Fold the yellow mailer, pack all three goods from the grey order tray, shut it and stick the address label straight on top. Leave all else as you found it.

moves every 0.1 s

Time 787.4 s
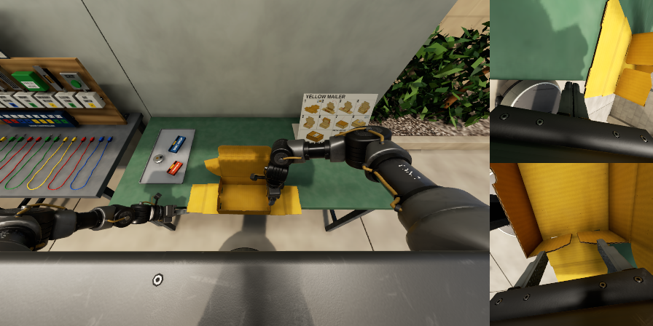C555 R530682329500600500496500600086e584586324 L427707316569568525571429499000e365603273 E500556

R500503501500500500490 L501498501
R500502501 L504487500
L508474500500500499500
L514459500500500495500
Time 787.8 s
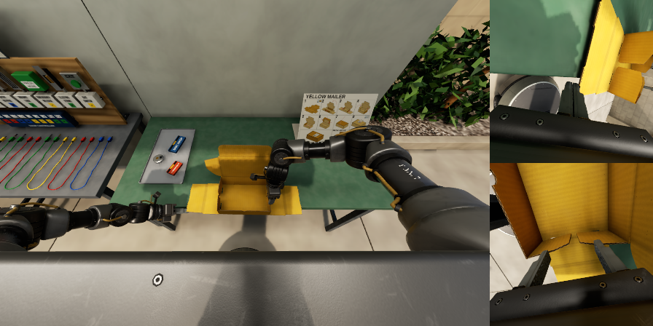C555 R530682329500600500496500600076e584586323 L429701316569568525570429499000e363600272 E500556

L521451500500500490500
L529451501499500486500
R500501500 L535459503499501483515
L539473504500501482500
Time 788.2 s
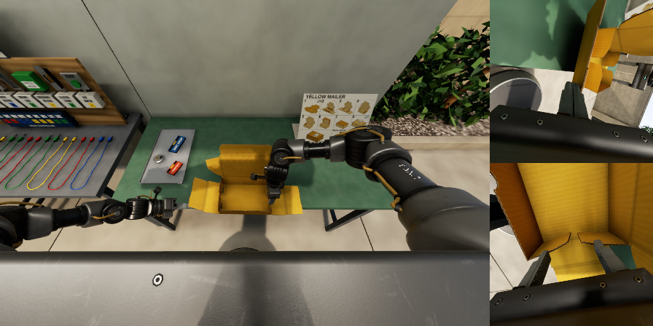C555 R530682329500600500496500600076e584586324 L440684317580555524556417499002e358594270 E500556

L538486503500500482537
L536497502500500484500
L534501502500500486535
L533502501500500490500e519521506
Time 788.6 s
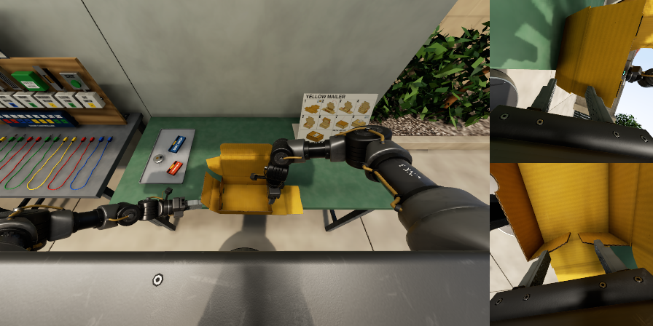C555 R530682329500600500496500600076e584586323 L453682317590537524539408499058e364602271 E500556

L533501500499500493531
L539501499498504495500
L544501500497508498506
L539504500496510511500
